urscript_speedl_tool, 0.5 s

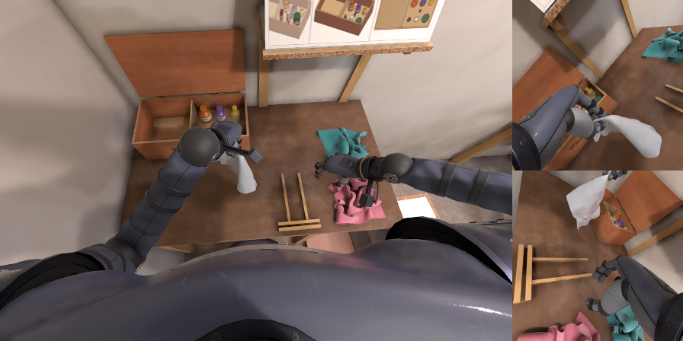R 236 648 259, -1 100 1, -82 -1 57, 40, tips 15 19 124, 23 74 125, 7 74 125, -10 40 66, -21 39 59. L -62 529 303, 1 100 3, -25 3 -97, 0, tips 14 -33 125, 24 -48 125, 6 -49 125, -10 -43 56, -22 -42 51. Base. Head -6 66. Camera 781, 0 91 41, 100 0 0

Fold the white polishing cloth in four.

speedl(in_tool([0.000, 0.000, 0.000, 0.00, 0.00, 0.00]), a=5) # right
rq_move(148) # right
set_thumb([0.000, 0.000, 0.000]) # right
set_index([0.000, 0.000, 0.000]) # right
set_middle([0.000, 0.000, 0.000]) # right
set_ring([0.000, 0.000, 0.000]) # right
set_little([0.000, 0.000, 0.000]) # right
speedl(in_tool([-0.063, 0.017, 0.000, 0.01, -0.03, -0.34]), a=5) # left
rq_move(255) # left
set_thumb([0.000, 0.000, 0.000]) # left
set_index([0.000, 0.000, 0.000]) # left
set_middle([0.000, 0.000, 0.000]) # left
set_ring([0.000, 0.000, 0.000]) # left
set_little([0.000, 0.000, 0.000]) # left
set_base([0.000, 0.000, 0.000])
set_head([0.00, 0.00])
